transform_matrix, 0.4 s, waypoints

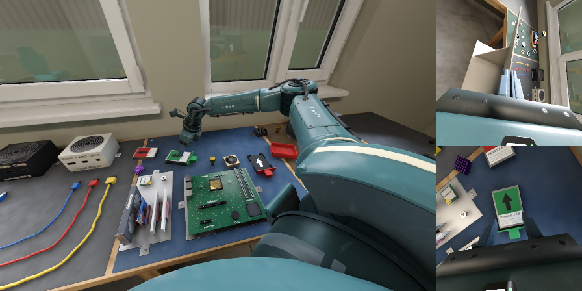R 555 -269 66, 31 24 -92, 62 -79 0, 53. L 245 545 437, 71 27 -65, 66 -56 50, 2. Base. Head -42 38. Camera 94 -57 463, 59 -52 -62, -67 -75 0
right matrix: 0.724 0.616 0.312 0.555 0.567 -0.788 0.242 -0.269 0.394 0.002 -0.919 0.066; gripper: 0.053
left matrix: 0.230 0.663 0.713 0.245 0.782 -0.561 0.269 0.545 0.579 0.496 -0.647 0.437; gripper: 0.002
base: 0.000 0.000 0.000
head: -0.729 0.665

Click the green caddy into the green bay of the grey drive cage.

right matrix: 0.653 0.615 0.441 0.520 0.508 -0.789 0.347 -0.296 0.561 -0.002 -0.828 0.053; gripper: 0.044
left matrix: 0.227 0.660 0.716 0.244 0.785 -0.559 0.267 0.545 0.577 0.501 -0.645 0.438; gripper: 0.000
